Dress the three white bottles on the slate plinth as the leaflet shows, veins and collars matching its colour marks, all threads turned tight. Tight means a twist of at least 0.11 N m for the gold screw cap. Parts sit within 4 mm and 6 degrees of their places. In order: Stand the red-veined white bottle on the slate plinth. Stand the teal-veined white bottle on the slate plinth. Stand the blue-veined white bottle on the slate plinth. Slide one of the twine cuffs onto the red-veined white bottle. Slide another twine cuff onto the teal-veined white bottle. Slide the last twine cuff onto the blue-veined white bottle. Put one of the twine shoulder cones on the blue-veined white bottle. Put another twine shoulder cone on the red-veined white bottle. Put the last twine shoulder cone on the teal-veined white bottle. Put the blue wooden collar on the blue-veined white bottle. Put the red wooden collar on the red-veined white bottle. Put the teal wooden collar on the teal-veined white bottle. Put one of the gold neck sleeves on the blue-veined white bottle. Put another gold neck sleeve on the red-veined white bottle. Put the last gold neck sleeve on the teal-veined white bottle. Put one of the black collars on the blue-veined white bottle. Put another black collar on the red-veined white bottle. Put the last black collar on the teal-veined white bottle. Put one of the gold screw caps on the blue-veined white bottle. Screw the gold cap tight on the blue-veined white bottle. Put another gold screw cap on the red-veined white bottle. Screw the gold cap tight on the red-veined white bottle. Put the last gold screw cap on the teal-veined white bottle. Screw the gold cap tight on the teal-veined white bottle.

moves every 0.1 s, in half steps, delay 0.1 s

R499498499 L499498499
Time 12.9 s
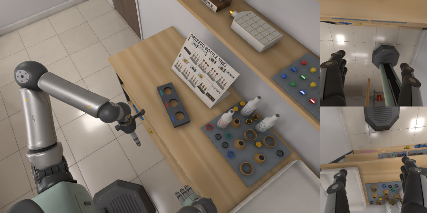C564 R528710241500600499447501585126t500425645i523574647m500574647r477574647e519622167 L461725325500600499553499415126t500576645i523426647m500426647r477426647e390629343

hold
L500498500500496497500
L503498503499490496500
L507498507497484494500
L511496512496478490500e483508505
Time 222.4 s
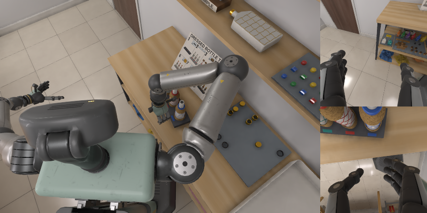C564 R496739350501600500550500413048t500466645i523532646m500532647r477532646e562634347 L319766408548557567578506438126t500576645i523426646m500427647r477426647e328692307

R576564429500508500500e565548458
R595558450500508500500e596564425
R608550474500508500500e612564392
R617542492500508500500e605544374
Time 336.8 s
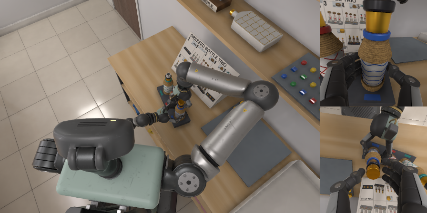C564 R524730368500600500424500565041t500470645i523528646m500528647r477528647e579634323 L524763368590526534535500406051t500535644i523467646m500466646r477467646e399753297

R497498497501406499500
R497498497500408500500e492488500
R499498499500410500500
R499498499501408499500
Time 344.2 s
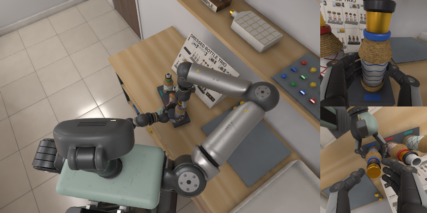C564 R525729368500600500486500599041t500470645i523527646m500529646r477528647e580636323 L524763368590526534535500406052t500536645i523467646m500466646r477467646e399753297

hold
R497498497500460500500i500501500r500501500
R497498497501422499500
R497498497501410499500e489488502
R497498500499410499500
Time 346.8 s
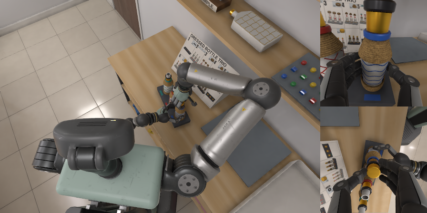C564 R525729368500600500421500439028t500476645i523520646m500522647r477520647e576628321 L524763368590526534535500406052t500536645i523468646m500466646r477467646e399753297

Rt500518492i500492497m500489496r500492497
Rt500516493m500488496
Rt500516493i500493498m500483495r500493498
Rt500514495m500481495
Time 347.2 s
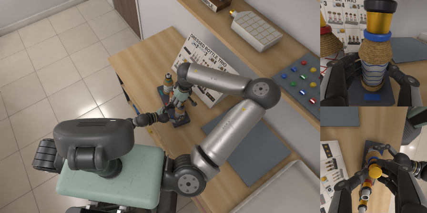C564 R525729368500600500421500439026t500482643i523515644m500525647r477514644e576628321 L524763368590526534535500406052t500536645i523468646m500467646r477467646e399753296

Rt500514495i500497500
R499498499501502499500t500515494i500498500m500480494
R499498499501514499500m500479494r500498500
R497498497500528500500t500516494
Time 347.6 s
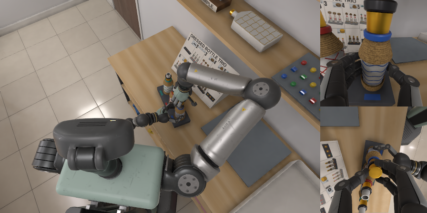C564 R525729368500600500421500439026t500482643i523511643m500525647r477511643e576628321 L524763368590526534535500407052t500536645i523468646m500467646r477467646e399753296

R497498497500536500500
R499498499500536500500
R499498499500536500500
R499498499500538500500i500498500m500478493r500497499
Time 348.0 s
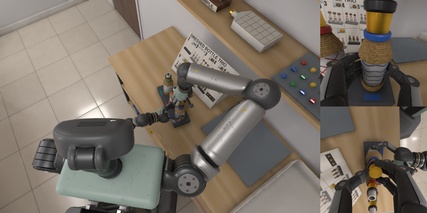C564 R525729368500600500408500460025t500482644i523510643m500525647r477510644e577629322 L524763368590526534535500406052t500536645i523468646m500467646r477467646e399753297

R499498499500538500500
R499498499500536500500e497500503
R499498499500536500500
R497498497500536500500
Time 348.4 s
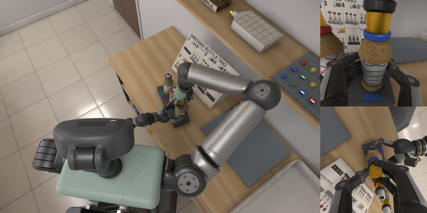C564 R525729368500600500401500487025t500482644i523508643m500525647r477509644e578630322 L524763368590526534535500406052t500536645i523468646m500466646r477467646e399753297

R497498497500536500500
R499498499500536497500
R499498499500538497500
R496498498500536500500
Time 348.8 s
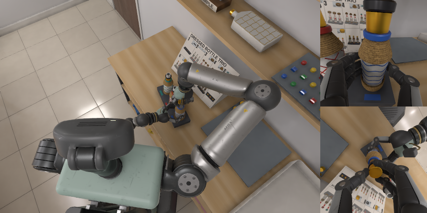C564 R525729368500600500401500515025t500482644i523508643m500525647r477509644e578631322 L524763368590526534535500406052t500536645i523468646m500466646r477467646e399753297

R497498497500536500500
R499498499500536500500e497500503
R499498499500536500500
R497498500500536500500
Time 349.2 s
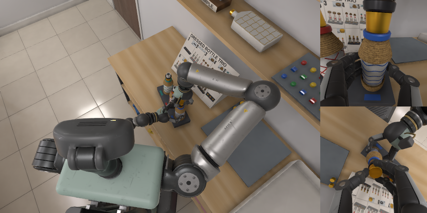C564 R525729367500600500409500542025t500482644i523508643m500525647r477509644e579632322 L524763368590526534535500406052t500536645i523468646m500466646r477467646e399753297

R497498500500536500500
R499498499500536500500
R497498497500536500500
R497498497499536499500
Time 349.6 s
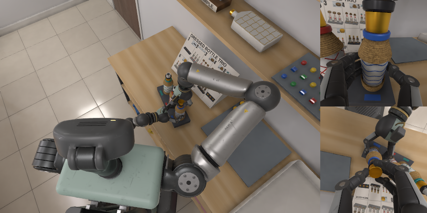C564 R525729368500600500424500565025t500482644i523508643m500525647r477509643e579634322 L524763368590526534535500406052t500536645i523467646m500466646r477467646e399753297

R499498499499536499500e496498504
R497498500500536500500 Lt500478494i500511498r500511498
R496498498500536500500
R497498497500536500500
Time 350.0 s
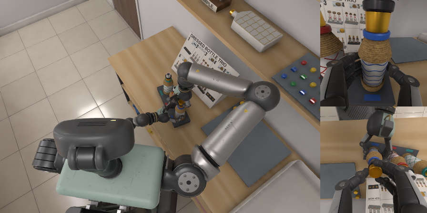C564 R525729368500600500445500583025t500482644i523508643m500525647r477509643e579634322 L524763368590526534535500406052t500536645i523467646m500466646r477467646e399753297

R499498499500536500500m500477493
R499498499500536500500
R499498499499538499500
R497498497499534499500e496498504
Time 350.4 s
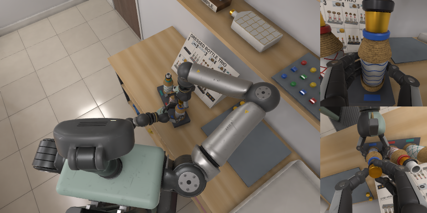C564 R525729368499600500470500595025t500482644i523508643m500525647r477509643e580636322 L524763368590526534535500406051t500535645i523467646m500466646r477467646e399753297

R496498498500522500500
hold
hold
R499498499499508499500
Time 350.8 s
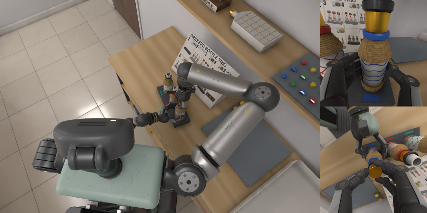C564 R525729368500600500486500599025t500482644i523508643m500525647r477509643e580636322 L524763368590526534535500406051t500535645i523467646m500466646r477467646e399753297

R499498499499516499500
R496498498500520500500
R496498498500518500500
R499498499500510500500
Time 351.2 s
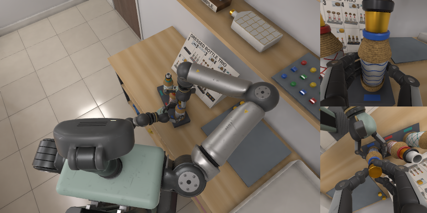C564 R525729368500600500495500600025t500482644i523508643m500525647r477508643e580636323 L524763368590526534535500406051t500535645i523467646m500466646r477467646e399753297

R499498499
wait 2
Rt500508497m500488497 Lt500489498i500506499m500507499r500506499
Rt500501500m500499500 Lt500499500i500501500m500501500r500501500
Rt500499500i500501500m500501500r500501500 Lt500501500i500499500m500499500r500499500
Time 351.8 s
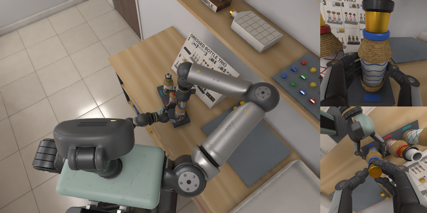C564 R525729367500600500499500600026t500482644i523508643m500525647r477508643e580636323 L524763368590526534535500406052t500536645i523467646m500466646r477467646e399753297

hold
Rt500499499i500502500m500500499r500502500 Lt500501500i500499500m500499500r500499500
Ri500502500m500501499r500502500 Li500499500m500499500r500499500
Rt500495500i500507501m500504500r500506501 Lt500504500i500495500m500495500r500495500
Rt500489501i500515503m500508500r500515503 Lt500507500i500493500m500493500r500493500
Ri500516503m500506500r500517503 Lm500495500
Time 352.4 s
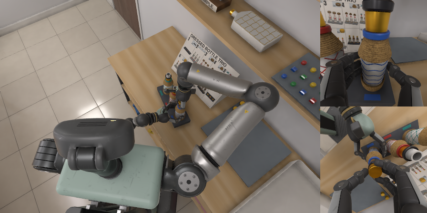C564 R525729368500600500499500600031t500479644i523511643m500528647r477510643e580636323 L524763368590526534535500406057t500538645i523464647m500463647r477464646e399753297

Ri500513502m500503499r500514502 Lt500504500
Rt500497500i500508501m500499499r500508501
Rt500499500m500497500r500504501
R497484497m500497500e495484497 L486496494
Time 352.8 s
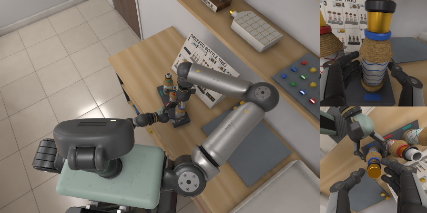C564 R525729368500600500499500600045t500470645i523526646m500533646r477526646e580636323 L524763368590526534535500406067t500544645i523458647m500459647r477459646e399753297

R497460497m500497500e487458488 L467492487
R499444493500492500500t500499500i500502500m500499500r500502500e491456481 L443488478
R504440483500476500500e501466475 L427484472
R516456467500462500500 L419484476t500502500i500498500m500497500r500498500
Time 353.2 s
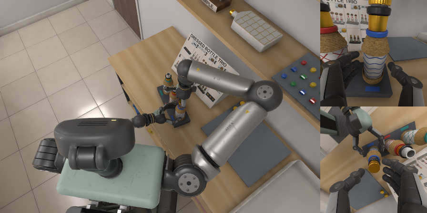C564 R525722367500600500497500600043t500470645i523528646m500530646r477528647e579630320 L518762365590526534535500407067t500544645i523458647m500459647r477458646e393753294

R533482449500456500500 L419484487
R553512442500452500500 L423486507m500498500r500498500
R570538440500452500500 L427488533
R581556447499454499500e557546438 L442490555
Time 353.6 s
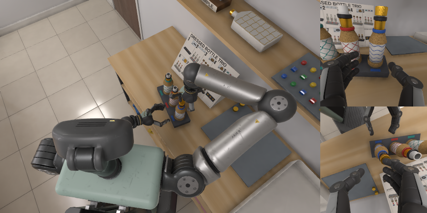C564 R533718358500600500466500594043t500469645i523530646m500530646r477530647e587629309 L500758363590526534536500407071t500545645i523457647m500456647r477457646e378750289

R589564455499456499500e552550438 L458494573
R594564473501460499500e543552440 L483498574
R594562488501464499500 L508502563
R599562500500464497500 L524504545
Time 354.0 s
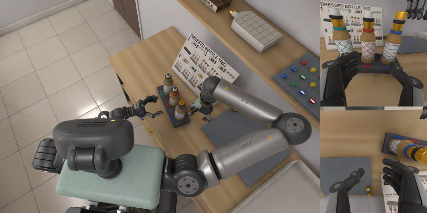C564 R552731349500600500437500578043t500469645i523530646m500530646r477530647e598640295 L491757377590526534535500406071t500545645i523456647m500456647r477457646e373747299

R600558513500464497500 L530504524
R602556524500464497500 L522504513
R600550534500466497500e507532502 L510500502
R598544541501466499500e500534518
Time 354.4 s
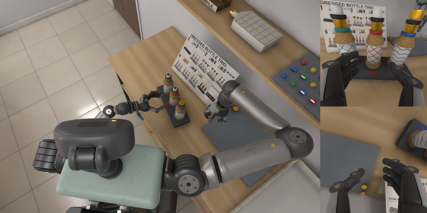C564 R574745352500600500419500558043t500469645i523530646m500530646r477530647e603650289 L497759384590526534535500406071t500545645i523456647m500456647r477457646e380748305

R596540548501468499500e495526531
R593536556502468496500e489518545
R593534565502464496500e481518563
R588532569502464496500e473524575
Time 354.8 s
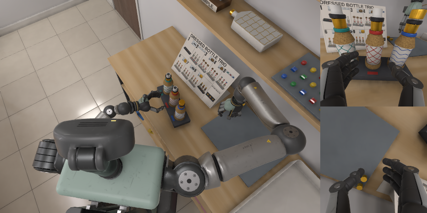C564 R595755363499600499407500537043t500469645i523530646m500530646r477530647e602656295 L497759384590526534535500406071t500545645i523456647m500456647r477457646e380748305

R585530571500462497500e465532584
R571528565501458499500e463536581
R552526553501458499500e457532575
R529526536500466497500e464534559
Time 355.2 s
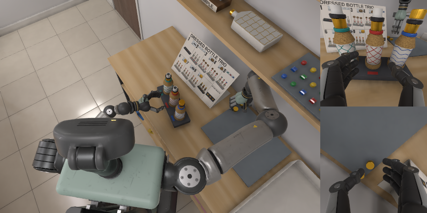C564 R614762378499600499400499509043t500469645i523530646m500530646r477530647e595662311 L497759384590526534535500406071t500545645i523456647m500456647r477457646e380747305

R510528518503478497500e478534533 Le498500507
R500524503501490499500
R499510499
hold
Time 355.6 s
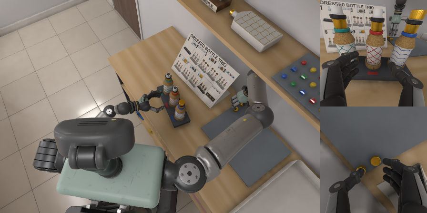C564 R618769383500600500400500491043t500469645i523530646m500530646r477530647e591668319 L497758384590526534535500406071t500545645i523456647m500456647r477457646e379747306

hold
hold
hold
R489498491
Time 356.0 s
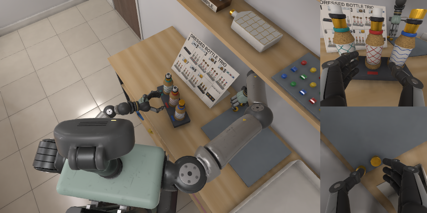C564 R618770383500600500400500491043t500469645i523530646m500530646r477530647e590668319 L497759384590526534535500406071t500545645i523456647m500456647r477457646e379748306

R484502485
R488516489 L499498499
R496530496
R497538500
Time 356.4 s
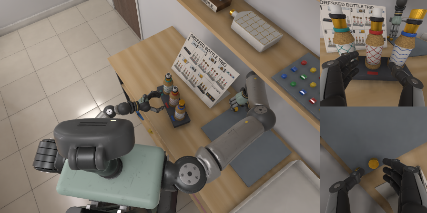C564 R616771381500600500400500491043t500469645i523530646m500530646r477530647e592668317 L497759384590526534535500406071t500545645i523456647m500456647r477457646e379748306

R496538498t500501500i500499500m500499500r500498500
R497528497t500505500i500495500m500495500r500495500
R499516496t500508500i500492500m500492500r500491500
R499506496t500510500i500490500m500490500r500493500
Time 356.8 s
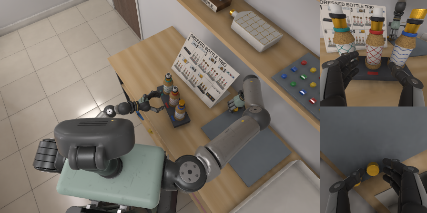C564 R616780382500600500400500491042t500470645i523529646m500529646r477528647e590673319 L497759384590526534535500406071t500545645i523456647m500456647r477457646e380748306

R499500499t500505499i500498500m500498500r500497500
Rt500501500m500499500r500499500
Rt500499500i500499500r500496500
R497494497t500503500i500498500m500497500r500498500
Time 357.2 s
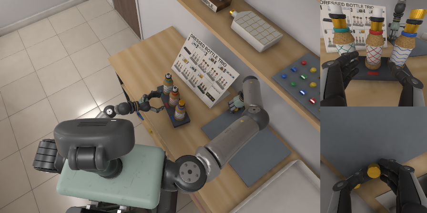C564 R616781381500600500400500491030t500476645i523523646m500524647r477522647e590674319 L497759384590526534535500406071t500545645i523456647m500456647r477457646e379748306

R497472497t500509498i500495499m500495499r500496499
R495450497500496500500t500510497i500496499m500495499r500497499
R489442494500476500500t500510497i500496499m500493498r500496499
R481446488500452500500i500496499m500491497
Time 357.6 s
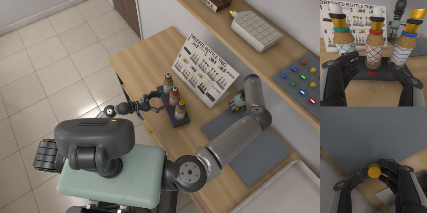C564 R616776381500600500401500490028t500479644i523519646m500524647r477519646e591671317 L497759384590526534535500406071t500545645i523456647m500456647r477457646e379748306

R463452477500432500500t500508497m500489497r500497499
R442458466499420499500t500509497i500497500m500488497r500497499
R420456459499416499500t500510497i500497500m500487497r500497499
R403452458499418501500t500511496i500497499m500486496r500497499
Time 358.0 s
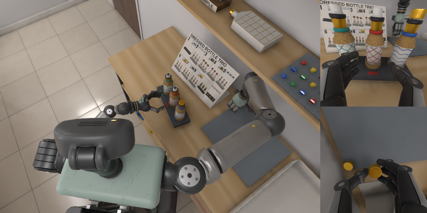C564 R609765377501600500417501445027t500480644i523516645m500525647r477515645e597662309 L497759384590526534535500406071t500545645i523456647m500456647r477457646e379748306

R394448463499420501500t500512496
R395446470497426500500t500512496i500497499m500483495r500497499
R394442477497430500500t500510497i500499500m500484496
R395440484499434501500t500509497m500487496r500499500
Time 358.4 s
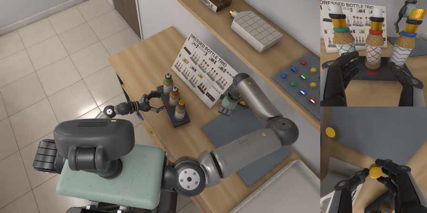C564 R588754369501600501463501407026t500482644i523513644m500525647r477513644e600656300 L497759384590526534535500406071t500545645i523456647m500456647r477457646e379748306

R396436491499434501500t500508498i500501501m500488497r500500501e483464523
R398434500499436501500t500507498i500502501r500501501e475454533
R399430507499436501500t500506498m500489497
R403430514497438500500t500504498i500502500r500502500e461444546
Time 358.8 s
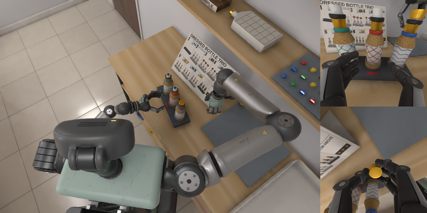C564 R565741366501600501513501401027t500481644i523513645m500525647r477513645e598648303 L497759384590526534535500406071t500545645i523456647m500456647r477457646e380748306

R407428522499438499500t500503499i500503500m500490497e449440554
R408426529500436500500i500503501m500491498r500503501e439426549
R412426536500434500500i500501500m500488497r500501500e431426546
R418426544499434499500t500507498i500499500m500487497r500499500
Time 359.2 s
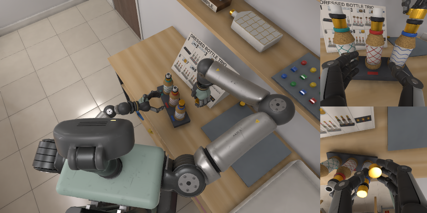C564 R545725371502600501558500419027t500480644i523516645m500525647r477515645e587634313 L497759384590526534535500406071t500545645i523456647m500456647r477457646e380747306

R419428551499428499500t500508498
R423430558500424500500
R432446558499420499500i500499500
R443462556499416499500t500507498m500490497e419468538
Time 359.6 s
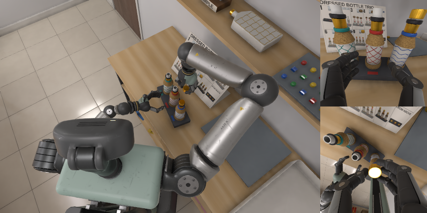C564 R527710382502600501592499461027t500480645i523515645m500524647r477514645e570622323 L497759384590526534535500406071t500545645i523456647m500456647r477457646e380748306

R458490546499418499500t500506498e436482530
R473512535500420500500t500505499i500501501m500491498r500501501e453496526
R488530516500444500500t500504499e479510519
R497534503500472500500t500503499i500502500r500502500e501520516
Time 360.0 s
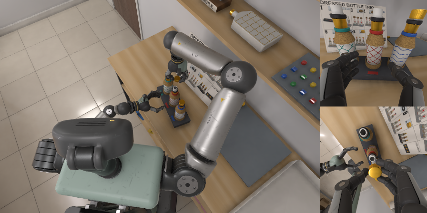C564 R517707392502600500598498522027t500480645i523515645m500525647r477514645e556618330 L497759384590526534535500406071t500545645i523456647m500456647r477457646e380748306

R500522497501488499500t500503499m500492498e507518510
Rt500502499i500502500r500502500
R500498497501500501500
Rt500505498i500499500m500490497r500499500
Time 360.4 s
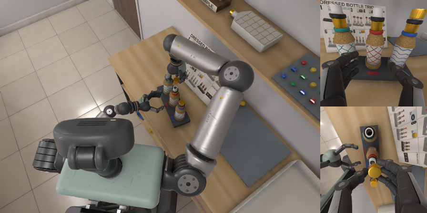C564 R516712393502600501594497535028t500479645i523516645m500524647r477516646e556620331 L497759384590526534535500406071t500545645i523456647m500456647r477457646e380748306

Rt500508498m500490497
Rt500510497i500497499m500489497r500497499
hold
R503498497t500508498i500499500
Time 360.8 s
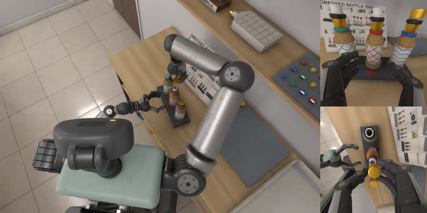C564 R516712393502600501594498535027t500479645i523515645m500524647r477515645e557620331 L497759384590526534535500406071t500545645i523456647m500456647r477457646e380748306

Rt500507498m500490497
Rt500506498m500491497r500501500
Rt500505499i500501501m500491498
Rt500504499r500502501
Ri500501500m500491498
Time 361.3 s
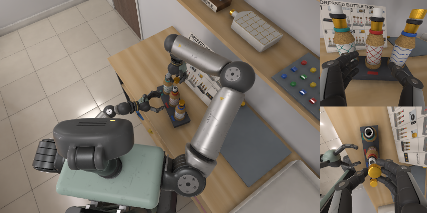C564 R517712393502600501594498535027t500479645i523515646m500524647r477515645e557620331 L497759384590526534535500406071t500545645i523456647m500456647r477457646e380748306

R499510496i500501500m500492498 L510502502
R495528491t500503499 L528508507
R495542488501500499500i500501500m500493498r500501500 L546512513
R495546488i500501500 L557512516
